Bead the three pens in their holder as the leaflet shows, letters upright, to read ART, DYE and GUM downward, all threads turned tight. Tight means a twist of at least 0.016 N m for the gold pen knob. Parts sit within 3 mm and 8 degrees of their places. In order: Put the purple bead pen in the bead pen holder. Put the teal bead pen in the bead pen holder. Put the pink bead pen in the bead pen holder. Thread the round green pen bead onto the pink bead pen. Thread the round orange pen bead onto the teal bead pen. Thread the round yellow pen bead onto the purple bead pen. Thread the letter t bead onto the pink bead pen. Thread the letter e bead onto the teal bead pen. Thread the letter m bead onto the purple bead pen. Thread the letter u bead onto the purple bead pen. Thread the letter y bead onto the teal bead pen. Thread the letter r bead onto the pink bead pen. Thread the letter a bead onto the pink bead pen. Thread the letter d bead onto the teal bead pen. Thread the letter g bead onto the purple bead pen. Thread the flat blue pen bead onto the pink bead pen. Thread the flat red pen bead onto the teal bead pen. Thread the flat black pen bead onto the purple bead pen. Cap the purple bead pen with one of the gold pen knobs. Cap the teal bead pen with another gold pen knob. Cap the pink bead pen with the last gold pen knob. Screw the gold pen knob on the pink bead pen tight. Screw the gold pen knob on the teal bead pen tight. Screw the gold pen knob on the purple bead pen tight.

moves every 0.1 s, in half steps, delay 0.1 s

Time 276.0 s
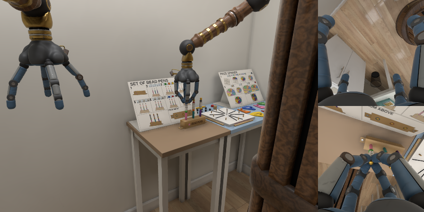C517 R538567497500600500600500498009t500486679i515500679m500515679r486500679e627441501 L411536398500600500579500561195t500610679i610500679m500390679r390500679e439457298

hold
R502498500500542500500e499510496
R502498500500584500500
R503500497500598500500
R503500497500598500500
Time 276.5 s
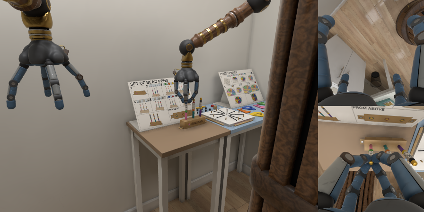C517 R538567497500600500595500467009t500486679i515500679m500515679r486500679e629444500 L411536398500600500579500561195t500610679i610500679m500390679r390500679e439457298

R504500499500600500500e514540480
R502500500500602500500
R502500500502604500500
R503500497502604500500
R503498497500604500500e512544472
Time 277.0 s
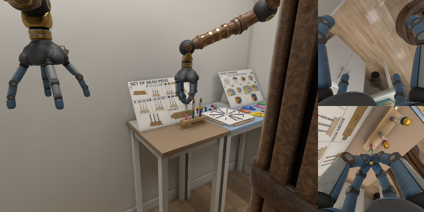C517 R538567497500600499526499404009t500486679i515500679m500515679r486500679e635456494 L411536398500600500579500561195t500610679i610500679m500390679r390500679e439456298

R501498498500604500500
R502500500502602500500
R504500499502602500500
R503500497500604500500e503548462
R501500498500606500500
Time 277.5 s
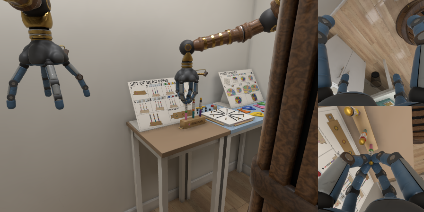C517 R539567497500600499434500425009t500486679i515500679m500515679r486500679e639469485 L411536398500600500579500561195t500610679i610500679m500390679r390500679e439456298

R502500500502608500500i496501498r504499498
R502500500502608500500e494550452
R501500498500608500500
R501500498500608500500
R503500497502608500500e485544448
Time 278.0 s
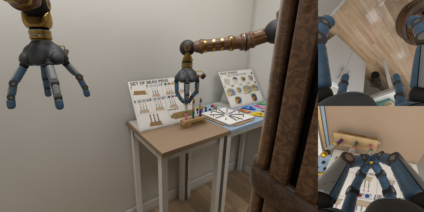C517 R538567497499600499402500519009t500486679i515500679m500515679r486500679e639483471 L411536398500600500579500561195t500610679i610500679m500390679r390500679e439456298

R503500497502610500500
R502498500502610500500
R502498500502608500500e473536449
R501500498502608500500
R501500498502608500500e472528453
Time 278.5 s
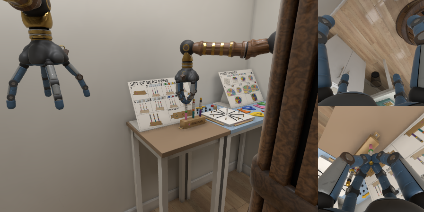C517 R539567497500600500467500594009t500486679i515500679m500515679r486500679e635495455 L411536398500600500579500561195t500610679i610500679m500390679r390500679e439457298

R503500497502608500500
R502498500502606500500e472518462
R501498498500604500500
R501500498502602500500e477512473
R501500498502602500500
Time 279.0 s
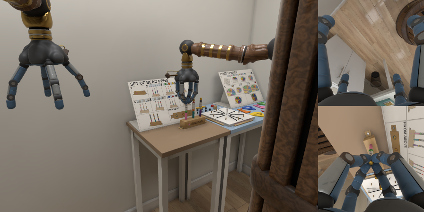C517 R539568497500600500564500577009t500486679i515500679m500515679r486500679e628502443 L411536398500600500579500561195t500610679i610500679m500390679r390500679e439456298

R502498500502602500500
R502500500502600500500e483504482
R502500500502598500500
R504498499500598500500i496502498m499494497r504500498
R503498497500572500500
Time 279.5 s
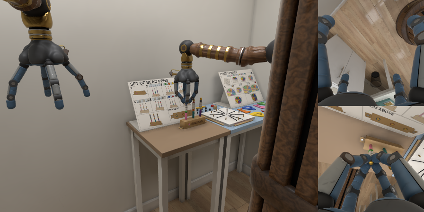C517 R539568497501600500600499491009t500486679i515500679m500515679r486500679e623504436 L411536398500600500579500561195t500610679i610500679m500390679r390500679e439456298

R504500499502532500500
hold
R501498498
Ri496501498
Rt500501499i498500499m500497498r502500499
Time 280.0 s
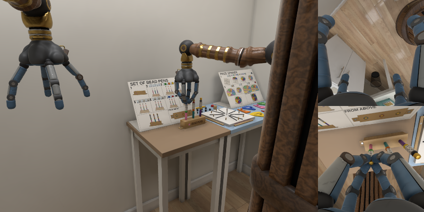C517 R539568497501600500591499459009t500486679i515500679m500515679r486500679e621505434 L411536398500600500579500561195t500610679i610500679m500390679r390500679e439456298

Rt500499500i501500500m500501500r499500500
hold
Rt500498500i502500500m500502500r498500500
Rt500498500i502500500m500502500r498500500
Rt500496500i504500500m500504500r496500500
Ri503500500r497500500
hold
Rm500501500
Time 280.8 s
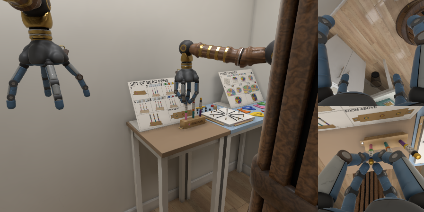C517 R538568497501600500591499459019t500481679i519500679m500520679r481500679e621505434 L411536398500600500579500561195t500610679i610500679m500390679r390500679e439456298

hold
R504498499500474500500e505496513
R504498499500432500500
R504500499500408500500
R502500500500402500500e514492525
R502498500498400500500
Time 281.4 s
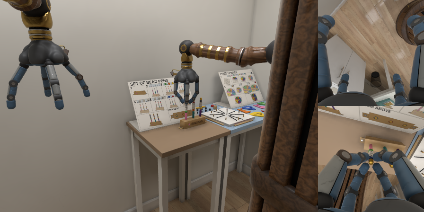C517 R539568497501600501600499501019t500481679i519500679m500520679r481500679e623505436 L411536398500600500579500561195t500610679i610500679m500390679r390500679e439456298

R504498499498398500500e518488531
R502498500499398502500
R502498500499398502500e521484536
R504498499500396500500
R504498499500394500500e522478548
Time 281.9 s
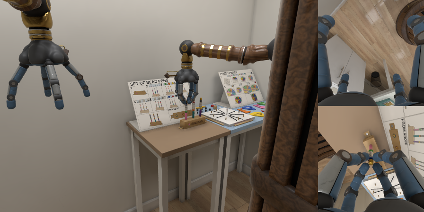C517 R538568497500600501555500583019t500481679i519500679m500520679r481500679e628502443 L411536398500600500579500561195t500610679i610500679m500390679r390500679e439456298

R502498500498392500500
R504498499498392500500e522468556
R502498500498392500500
R504498501498392500500e519460561
R504498499498392500500
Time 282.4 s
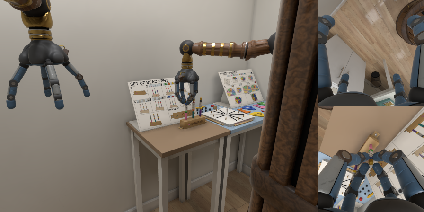C517 R538568497500600501457499590019t500481679i519500679m500520679r481500679e635495456 L411536398500600500579500561195t500610679i610500679m500390679r390500679e439456298

R502496500498392500500e513454563
R502496500498392500500
R502498500498392500500e504448559
R501498498498392500500
R502496500500390500500
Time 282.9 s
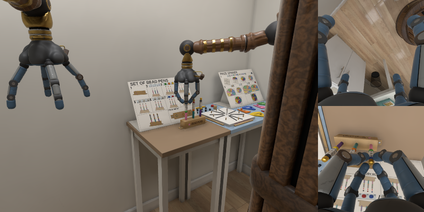C517 R539568497500600500400500508019t500481679i519500679m500520679r481500679e639482473 L411536398500600500579500561195t500610679i610500679m500390679r390500679e439457298

R504498499498392500500e494444551
R504498499498394500500
R502498500498396500500
R502498500498396500500
R502496500499396502500e485448539
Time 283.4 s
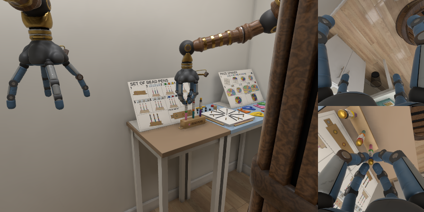C517 R539568497501600500442500419019t500481679i519500679m500520679r481500679e638468486 L411536398500600500579500561195t500610679i610500679m500390679r390500679e439456298

R502498500499398502500
R504498499500398500500
R504498499500396500500
R502498500500396500500
R504498499498398500500e475454525
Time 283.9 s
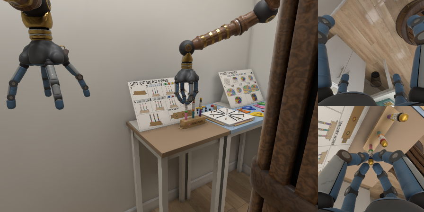C517 R539568497501600500537500407019t500481679i519500679m500520679r481500679e634455495 L411536398500600500579500561195t500610679i610500679m500390679r390500679e439456298

R503496497498400500500
R502496500500402500500
R502498500500402500500
R504498499498414500500t500504500i496500500m500495500r504500500
R504498499498452500500t500505500i495500500m500494499r505500500e485480508
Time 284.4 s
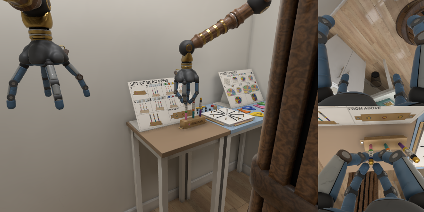C517 R538568497501600501597499477019t500481679i519500679m500520679r481500679e628443500 L411536398500600500579500561195t500610679i610500679m500390679r390500679e439456298

R503498497500486500500t500505500r505500500
R502498500t500505500i495500500m500494500r506500500
Rt500501500i495500500m500499500r506500500
Rt500502498i497500498m500497498r503500498
Rt500503497i495500496m500495496r505500496
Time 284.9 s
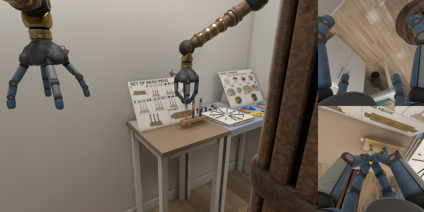C517 R538568497501600501600499498009t500486680i515500680m500515680r486500680e626441501 L411536398500600500579500561195t500610679i610500679m500390679r390500679e439456298

hold
Rt500503499i496500498
Rr504500498
hold
Ri496500498
hold
R504498499500512500500
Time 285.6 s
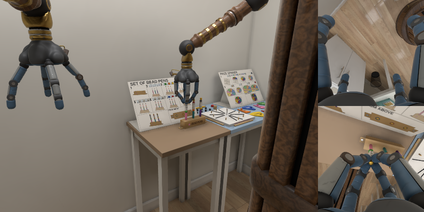C517 R538568497501600501600499498009t500486679i514500679m500514679r486500679e626441501 L411536398500600500579500561195t500610679i610500679m500390679r390500679e439456298

R504498499500550502500
R502500500500584502500
R503500497500598500500e515538484
R504498499500600500500
R502498500500600500500
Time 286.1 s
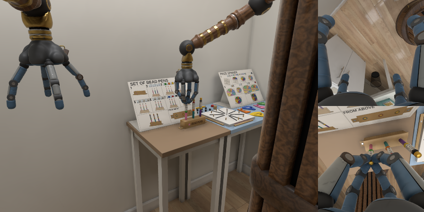C517 R539568497501600500585500447009t500486679i514500679m500514679r486500679e630447499 L411536398500600500579500561195t500610679i610500679m500390679r390500679e439457298

R501500498500602500500
R501500498500604500500e513542476
R501500498502604500500
R504500499502604500500
R503500497500602500500
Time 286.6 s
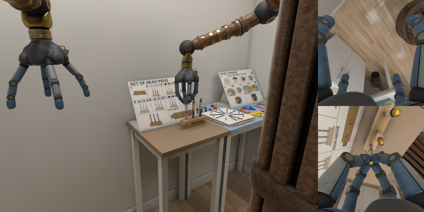C517 R538568497500600499503499400009t500486679i514500679m500514679r486500679e636459492 L411536398500600500579500561195t500610679i610500679m500390679r390500679e439457298

R502498500500602500500
R502500500502604500500e504544466
R503500497502604500500
R501500498500606500500
R501500498500608500500
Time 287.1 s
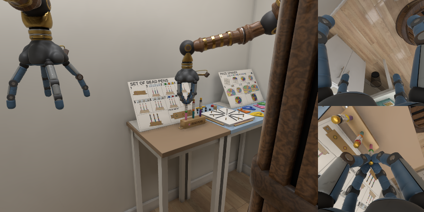C517 R539568497500600500418500443009t500486679i514500679m500514679r486500679e639472482 L411536398500600500579500561195t500610679i610500679m500390679r390500679e439456298

R504500499502608500500e494548452
R502500500502608500500
R501498498500608500500
R501500498500610500500e485546446
R501500498502610500500
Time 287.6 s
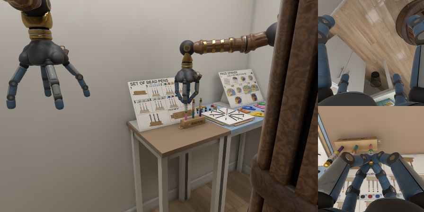C517 R539568497499600499409500542009t500486679i514500679m500514679r486500679e639487467 L411536398500600500579500561195t500610679i610500679m500390679r390500679e439456298

R503500497502608500500
R504498499502608500500e475534448
R502498500502608500500
R501500498502608500500e471526456
R501500498502608500500
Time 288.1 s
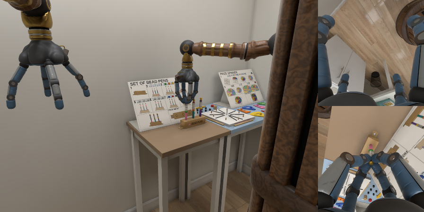C517 R539568497499600500492500600009t500486679i514500679m500514678r486500679e633498452 L411536398500600500579500561195t500610679i610500679m500390679r390500679e439456298

R502498500502606500500
R503500497502604500500e476514469
R501500498502602500500
R501500498502602500500
R502500500502600500500e481506480
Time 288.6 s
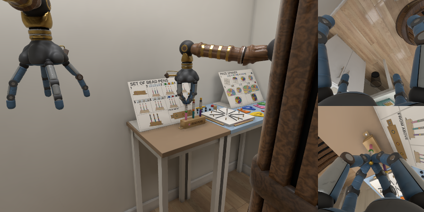C517 R539568497500600500580500560009t500486679i514500679m500514678r486500679e627503441 L411536398500600500579500561195t500610679i610500679m500390679r390500679e439457298

R502500500502598500500
R502498500500598500500
R503500497500596500500
R503500497502566500500i496503497m497496498r504496497e492502494
R502498500502526500500
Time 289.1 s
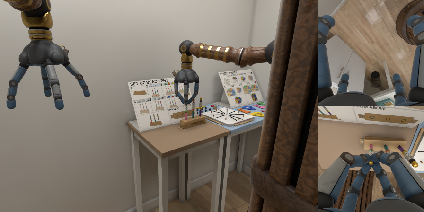C517 R539568497501600499595499470009t500486679i514498679m501514678r486502679e622505435 L411536398500600500579500561195t500610679i610500679m500390679r390500679e439456298

hold
hold
Ri497502499m498497499r503498499
Rt500501500i499501500m499499500r501499500
Rt500499500i501500500m500501500r499500500
hold
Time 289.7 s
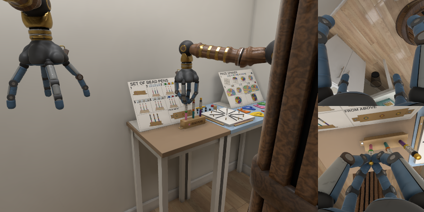C517 R539568497501600500591499459009t500486679i515500678m501515679r485500679e622505435 L411536398500600500579500561195t500610679i610500679m500390679r390500679e439456298

Rt500498499i502500499m500502499r498500499
Rt500497500i503500500m500502500r498500500
Rt500495500i505500500m500505500r495500500
Rt500495500
Ri503500501m499504500
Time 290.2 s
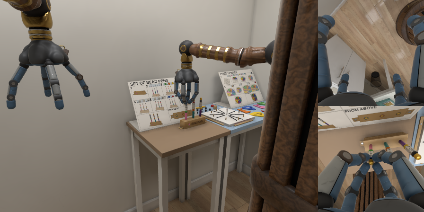C517 R538568497501600500591499459017t500481679i518499678m501518679r482500678e622505435 L411536398500600500579500561195t500610679i610500679m500390679r390500679e439456298

hold
hold
hold
R503496497500458502500
R503492497500416502500
R504486499500400500500i500501500e515490527
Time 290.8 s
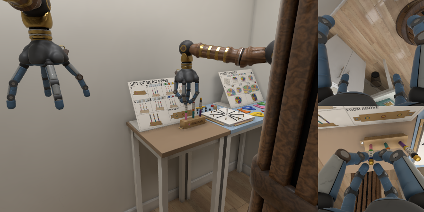C517 R538568497500600500596500471023t500479679i521499679m500521679r479500678e622505435 L411536398500600500579500561195t500610679i610500679m500390679r390500679e439456298

R502480501500398500500e517488537
R504478501500396500500e517488537
R504478499500396500500e517486537
R504478499498396500500e518482541
R502482500498394500500e520478547
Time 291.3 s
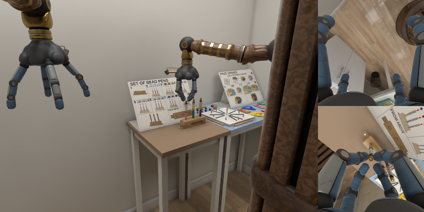C517 R539563497500600501577499564023t500479679i521500679m500521679r479500678e627503442 L411536398500600500579500561195t500610679i610500679m500390679r390500679e439457298

R504488499498392500500e523476550
R506494501500392500500e526472553
R509496504500392500500
R514496507498392500500
R518498508498392500500e531460560
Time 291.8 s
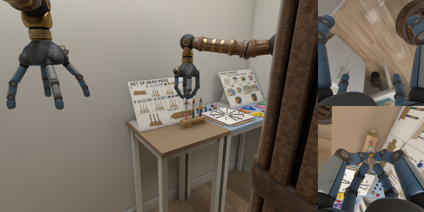C517 R539561498500600501485499599023t500479679i521500679m500521679r479500678e635496454 L411536398500600500579500561195t500610679i610500679m500390679r390500679e439457298

R521498509498392500500e534452564
R526496512498392500500e532450562
R526496512498394500500e529450559
R526496512498396500500e525448558
R524496513500396500500e522444554
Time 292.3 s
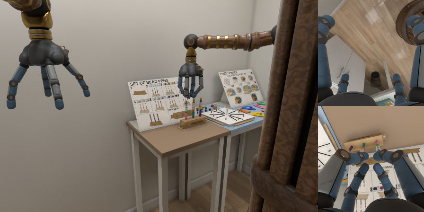C517 R544560500499600500407499537023t500479679i521500679m500521679r479500678e645484469 L411536398500600500579500561195t500610679i610500679m500390679r390500679e439457298

R521496511500396500500e517444551
R520498507498398500500e512444549
R518498506498398500500e508444548
R514496507498396500500
R509496502500396500500
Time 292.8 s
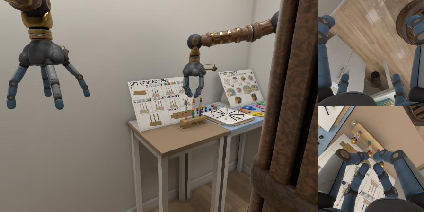C517 R550560503500600500418500443023t500479679i521500679m500521679r479500678e650469483 L411536398500600500579500561195t500610679i610500679m500390679r390500679e439456298

R504500501500396500500
R504504499500396500500
R504508499498398500500
R504512499498400500500e477454530
R502516500500400500500
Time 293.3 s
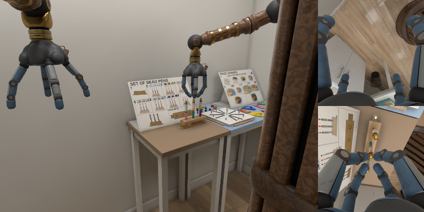C517 R551561504501600500504500400023t500479679i521500679m500521679r479500678e648456493 L411536398500600500579500561195t500610679i610500679m500390679r390500679e439457298

R502518500500400500500
R503518497498402500500
R504514499500402502500
R504510499500400502500
R504506499500408500500t500502500i497500500m500498500r502500500e471464517
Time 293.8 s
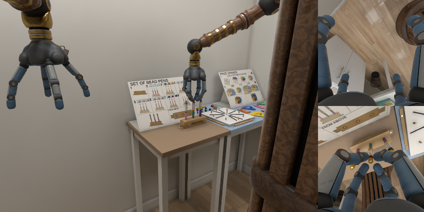C517 R550567504501600500584500445023t500479679i521500679m500521679r479500678e642446499 L411536398500600500579500561195t500610679i610500679m500390679r390500679e439457298

R502502500500444500500t500504500i495500500m500495500r504500500
Rt500504500
R503498497498498500500t500504500i494500500m500495500r504500500
R503498497t500504500i494500500m500495500r504500500
Rt500504500i494500500m500495500r504500500
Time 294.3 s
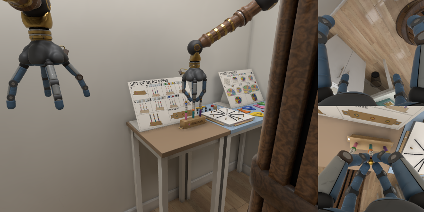C517 R550567504501600500599499487014t500483679i516500679m500517679r483500679e638441501 L411536398500600500579500561195t500610679i610500679m500390679r390500679e439456298

Rt500505500i499500499m500495500r502500500
Rt500502499i496500497m500497498r503500498
Rt500502498i494499496m500495496r506500497
hold
Rr505500497
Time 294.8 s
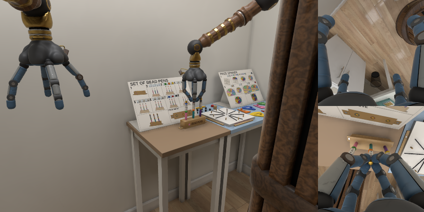C517 R551567504501600500599499487009t500485679i514500679m500514679r485500679e638441501 L411536398500600500579500561195t500610679i610500679m500390679r390500679e439456298

Rt500503498m500496498
hold
R502498500500506500500
R502498500500532500500
R504500499500562500500
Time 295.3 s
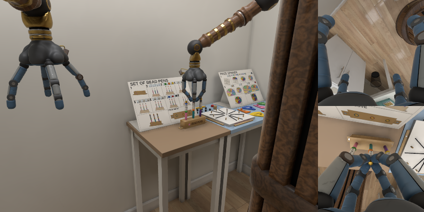C517 R550567504501600500598499482009t500485678i513500679m500514678r485500678e638441501 L411536398500600500579500561195t500610679i610500679m500390679r390500679e439456298

R504500499500576500500
R504500499502578501500
R502500500502578500500
R502498500500578500500e508530484
R501498498500586500500
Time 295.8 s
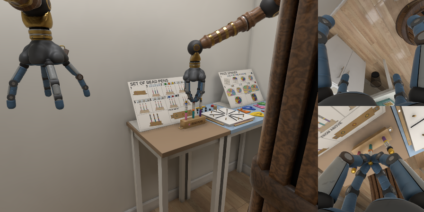C517 R550568504501600500562499421009t500485678i513500679m500514679r485500678e643449497 L411536398500600500579500561195t500610679i610500679m500390679r390500679e439456298

R504500499502598500500i495501498r504499498
R503500497500602500500
R501498498500602500500
R502500500502602500500e507546469
R502500500502602500500
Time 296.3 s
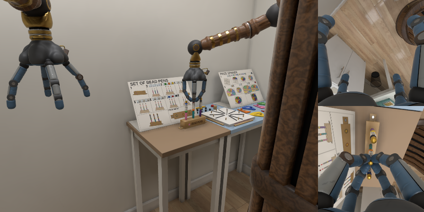C517 R551567504500600499473499404009t500485678i513501679m500514679r485500679e648462489 L411536398500600500579500561195t500610679i610500679m500390679r390500679e439456298

R502498500500604500500
R501500498500606500500
R503500497502608500500e497550455
R503500497502608500500i495499498m501496498r505501498
R501500498500608500500
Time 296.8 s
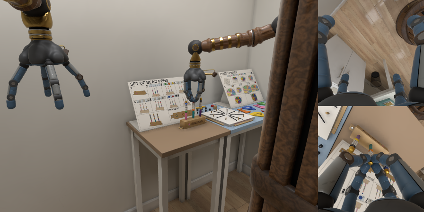C517 R551567504500600500404500472009t500485678i513501679m500514679r485500679e650476478 L411536398500600500579500561195t500610679i610500679m500390679r390500679e439457298

R501500498500606500500
R502498500502606500500e481546449
R502498500502608500500
R502500500502608500500
R503500497502608500500e471540448
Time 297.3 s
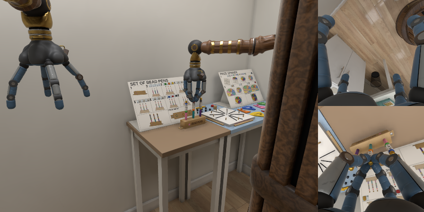C517 R550567504499600500427500568009t500485678i513500680m500514679r485500679e646490462 L411536398500600500579500561195t500610679i610500679m500390679r390500679e439456298

R503500497502608500500
R502500500500606500500
R501500498500606500500e465528457
R501498498502608500500
R502498500501608498500
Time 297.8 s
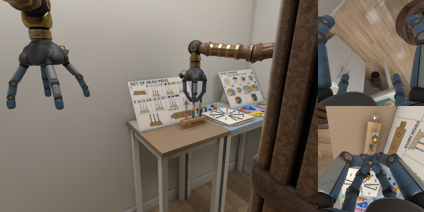C517 R551568504499600500521501598009t500485678i513500680m500514679r485500679e638500447 L411536398500600500579500561195t500610679i610500679m500390679r390500679e439457298

R501498498502606500500e470514470
R501500498502606500500
R502498500502604500500
R501498498502602500500e477506483
R501498498502602500500
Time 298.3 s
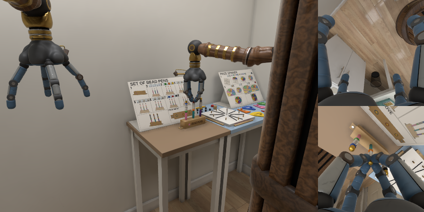C517 R551568504500600500594500533009t500485678i513500680m500514679r485500679e630505437 L411536398500600500579500561195t500610679i610500679m500390679r390500679e439457298

R504500499502602500500
R503500497500598500500
R501498498500582500500e491500496
R502498500502544500500
hold
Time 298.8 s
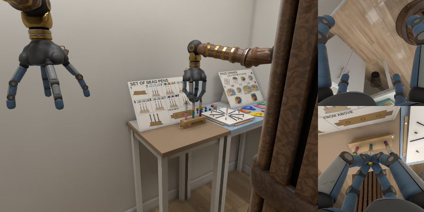C517 R551568504501600500587500450009t500485678i513500680m500514679r485500679e626506432 L411536398500600500579500561195t500610679i610500679m500390679r390500679e439456298

R502498500500500500500
Ri494500497m500497499r505499497
hold
hold
Rt500501500i497500498m500498499r503500499
